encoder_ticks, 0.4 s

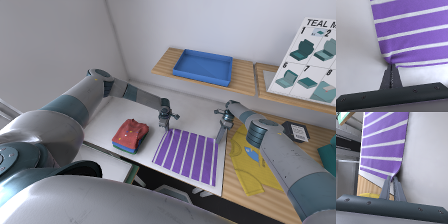R joints 61 6 -97 19 103 -95 -75, 575 -190 802, -61 8 -78, 79 -2 -62, 11. L joints 71 31 -116 90 72 -52 -23, 560 171 801, 0 -7 -100, -100 2 0, 3. Torso joints 880. Base. Head 18 52. Camera 128 24 1598, 58 19 -79, 31 -95 0
2737,2120,948,2266,3217,968,1189,11,2860,2397,729,3071,2870,1459,1783,3,880,0,0,2048,2253,2641

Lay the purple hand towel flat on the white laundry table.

2743,2140,953,2314,3219,965,1215,17,2871,2401,730,3084,2873,1446,1788,0,880,0,0,2048,2253,2641
